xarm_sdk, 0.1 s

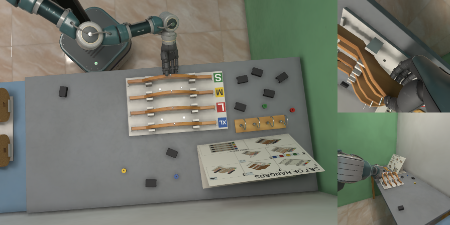R 647 19 879, 70 -72 -4, -4 1 -100, 35, tips 14 23 124, 21 73 125, 4 72 125, -12 73 122, -27 70 110. Base. Camera 879 -219 2119, -9 10 -99, 75 66 -1
arm.set_servo_cartesian([646.5, 18.6, 879.3, -92.3, -1.2, -135.7])
arm.set_gripper_position(309)
arm.move_thumb(14.4, 22.5, 123.9)
arm.move_index(21.5, 72.8, 125.3)
arm.move_middle(4.4, 72.1, 125.0)
arm.move_ring(-12.4, 73.5, 121.8)
arm.move_little(-27.1, 69.6, 109.6)
base.move(0.0, 0.0, 0.0)

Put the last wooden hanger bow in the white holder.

arm.set_servo_cartesian([648.3, 21.1, 871.1, -92.3, -1.2, -135.6])
arm.set_gripper_position(178)
arm.move_thumb(17.4, 62.5, 107.9)
arm.move_index(20.9, 49.9, 118.3)
arm.move_middle(4.8, 58.6, 120.6)
arm.move_ring(-11.8, 66.2, 120.1)
arm.move_little(-27.1, 69.4, 109.6)
base.move(-0.1, 0.0, 0.0)
